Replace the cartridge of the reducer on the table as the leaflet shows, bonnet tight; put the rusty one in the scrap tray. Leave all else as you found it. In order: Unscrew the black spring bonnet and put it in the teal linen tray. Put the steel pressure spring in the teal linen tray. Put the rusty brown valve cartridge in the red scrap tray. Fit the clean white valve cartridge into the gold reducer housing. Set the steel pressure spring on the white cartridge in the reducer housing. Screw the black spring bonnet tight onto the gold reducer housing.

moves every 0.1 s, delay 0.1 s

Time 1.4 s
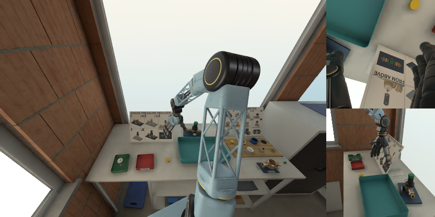C533 R532669416500600500407500462152t500408676i530590678m500590678r470590678e556523331

hold
R506497499500510500500t500503500i500497500m500497500r500497500
R515492498500524500500t500507500i500493500m500493500r500493500
R521488497500535500500t500510500i500490500m500490500r500490500
R523487497500539500500t500510499i500490499m500490499r500490499
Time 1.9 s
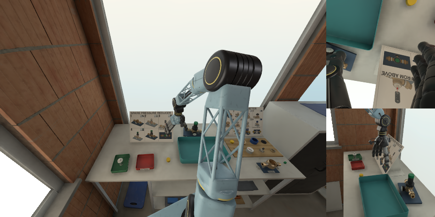C533 R538665415500600500400500500141t500416677i530581679m500581679r470581679e555521328

R524486498500539500500t500509499i500490499m500490499r500490499
R524486498500539500500t500507500i500490500m500490500r500490500
R523486499500540500500t500507500i500490500m500490500r500490500
R522487500500540500500t500507500i500489500m500489500r500489500
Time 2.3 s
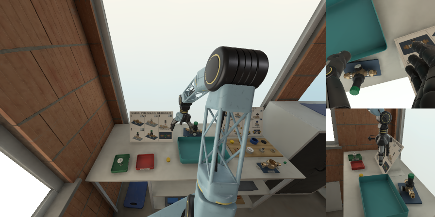C533 R547660414500600500413500550122t500424676i530570678m500570678r470570678e553519323

R522488501499539500500t500507500i500489500m500489500r500489500
R522487501499539500500t500508499i500489500m500489500r500489500
R521487502500540500500t500508499i500489500m500489500r500489500
R520487503500540500500t500509499i500488500m500488500r500488500
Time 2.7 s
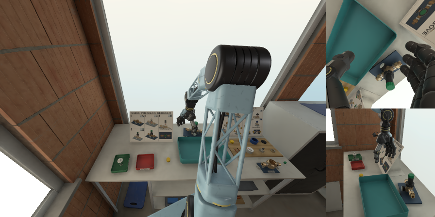C533 R557654415500600500456500590100t500433676i530556678m500556678r470556678e551518320

R520487503500539500500t500509500i500488500m500488500r500488500
R520487504500539500500t500510500i500488500m500488500r500488500
R519486506500539500500t500511500i500490500m500490500r500490500
R518487507499540500500t500510500i500495500m500495500r500495500
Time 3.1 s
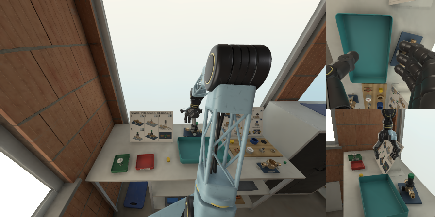C533 R565649417500600500514500599076t500444676i530542678m500542678r470542678e550517320

R518487509499540500500t500510500i500496500m500496500r500496500
R517487510500540500500t500511500
R516487511500539499500t500501500i500499500m500499500r500499500
R514488513500539500500t500506499i500495499m500495499r500495499
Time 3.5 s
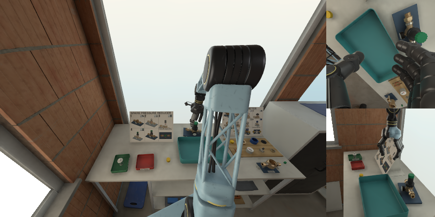C533 R573643421500600500567500574062t500454676i530539678m500539678r470539678e549518322

R513488516500540500500t500502500i500499500m500499500r500499500
R512487518500540500500t500505500
R511487519500540500500i500500501m500500501r500500501
R509489520500539500500t500511498i500495499m500495499r500495499
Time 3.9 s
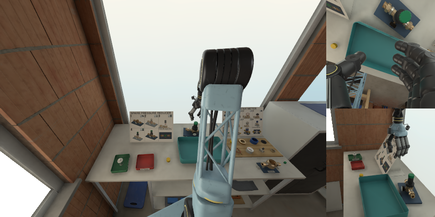C533 R578638428500600500597500523057t500457676i530538678m500538678r470538678e547520327

R508491521500539500500t500501500i500501500m500501500r500501500
R507494520500540500500t500500501
R506496518500540500500e496509517
R506499517500540500500
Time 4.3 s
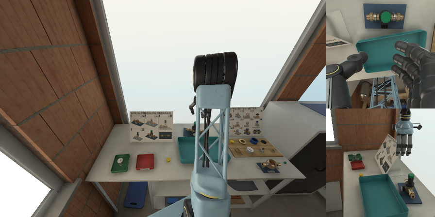C533 R581635437500600500594500465055t500460676i530538678m500538678r470538678e544524334

R506502515500540500500
R504505514500539500500
R504507512500539500500
R504510510500540500500
